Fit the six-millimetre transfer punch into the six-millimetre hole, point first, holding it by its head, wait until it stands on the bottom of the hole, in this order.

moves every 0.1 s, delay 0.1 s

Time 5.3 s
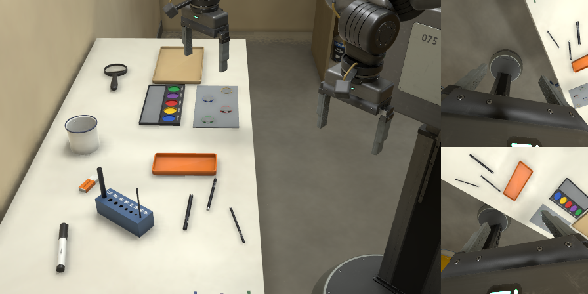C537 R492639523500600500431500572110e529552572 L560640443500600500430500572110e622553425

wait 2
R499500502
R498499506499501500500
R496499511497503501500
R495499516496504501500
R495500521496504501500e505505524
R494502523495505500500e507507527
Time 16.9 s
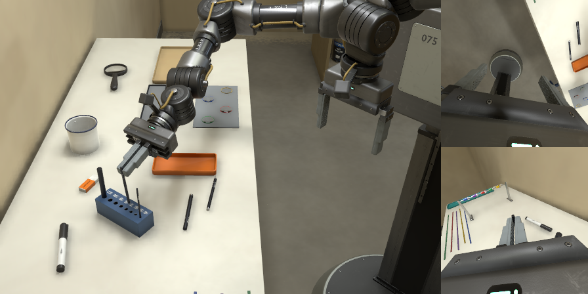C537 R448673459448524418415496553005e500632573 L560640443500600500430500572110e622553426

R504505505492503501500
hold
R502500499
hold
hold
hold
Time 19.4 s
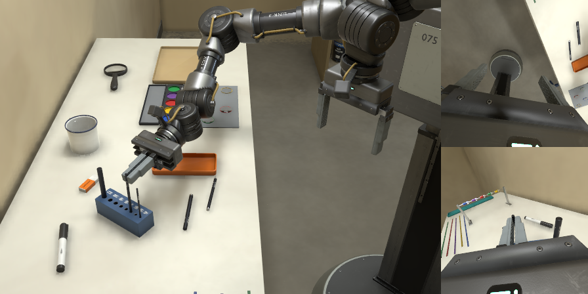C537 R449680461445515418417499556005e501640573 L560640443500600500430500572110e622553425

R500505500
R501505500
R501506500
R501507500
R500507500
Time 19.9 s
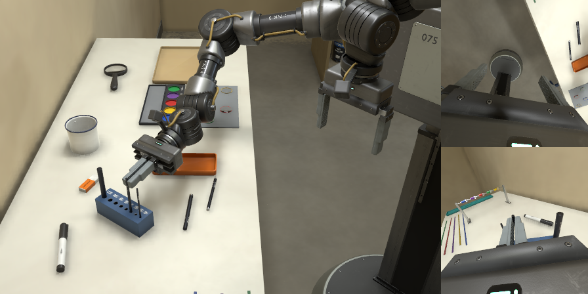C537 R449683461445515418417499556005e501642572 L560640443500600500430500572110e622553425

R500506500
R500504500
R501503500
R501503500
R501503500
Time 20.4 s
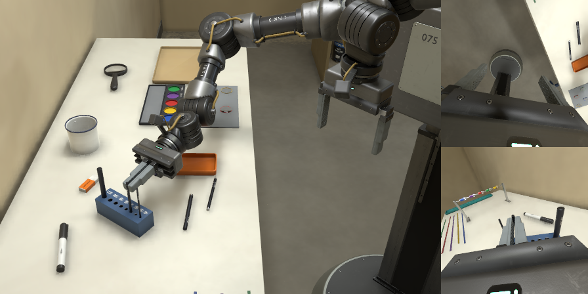C537 R449686461445515418417499556005e501644571 L560640443500600500430500572110e622553425

R500503500
R500503500
R500504500
R500505499
R500506499
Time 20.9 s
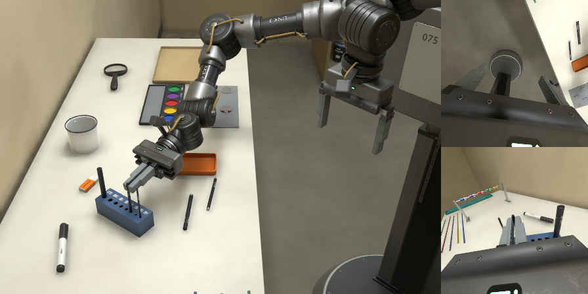C537 R449686461445514418417499556005e501645571 L560639443500600500430500572110e622553425

hold
R499501500500500500500
R500501500
R500501499501500499500
hold
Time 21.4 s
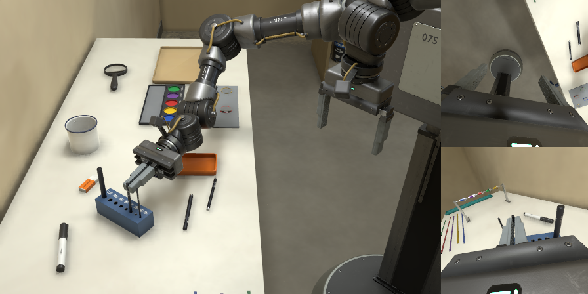C537 R449686461444513418417499556005e501645571 L560640443500600500430500572110e622553425

hold
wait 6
R501501500
R501501500500500500511
hold
hold
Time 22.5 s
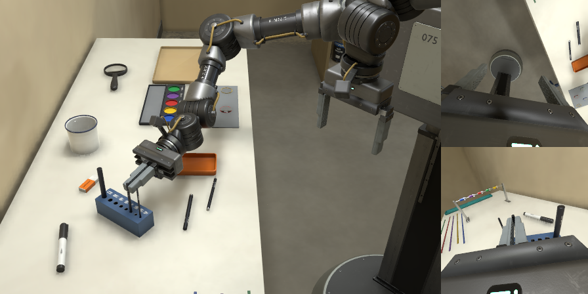C537 R449686461444514418417499556005e501645571 L560640443500600500430500572110e622553425

hold
hold
R501497501
R502494503
R504489506
R506484509
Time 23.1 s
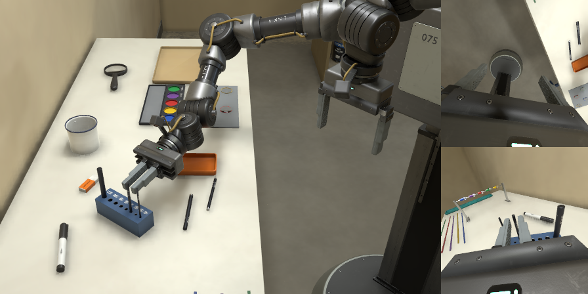C537 R450686462444514418417499556016e501644572 L560640443500600500430500572110e622553425

R508478513
R511473516
R512469518
R512469517
R510474515
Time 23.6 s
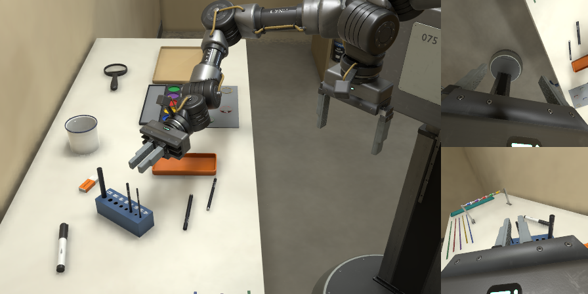C537 R454675468444514418417499556016e503638582 L560640443500600500430500572110e622553425

R508480511
R505486507
R503492504
hold
R500499501
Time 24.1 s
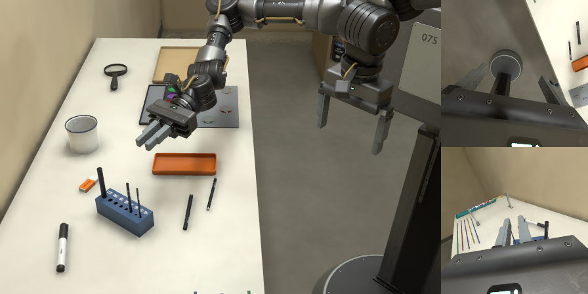C537 R458665474444514418417499556016e506633589 L560640443500600500430500572110e622553425

hold
hold
hold
hold
hold
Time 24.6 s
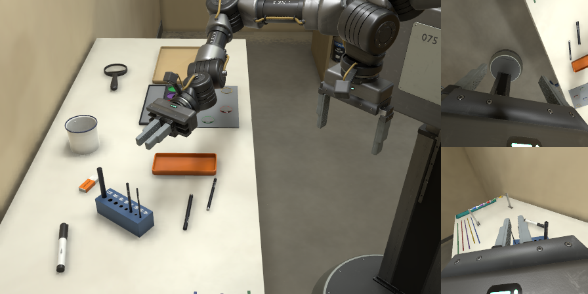C537 R458665474444514418417499556016e506633590 L560640443500600500430500572110e622553425

R500500500
hold
hold
hold
hold
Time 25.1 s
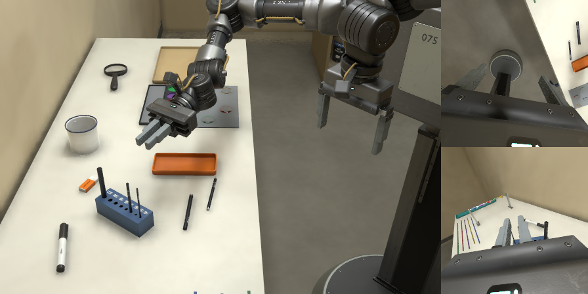C537 R458665474444514418417499556016e506633590 L560640443500600500430500572110e622553425

hold
hold
hold
hold
hold
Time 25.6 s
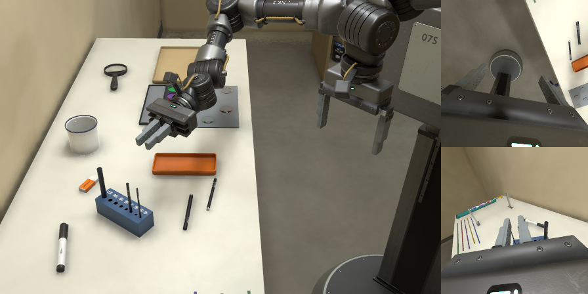C537 R458665474444514418417499556016e506633590 L560640443500600500430500572110e622553425

hold
hold
hold
hold
hold
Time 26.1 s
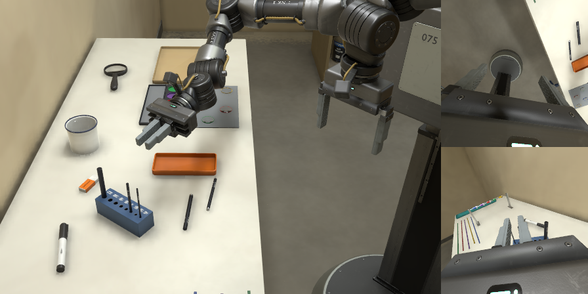C537 R458665474444514418417499556016e506633590 L560640443500600500430500572110e622553425

done
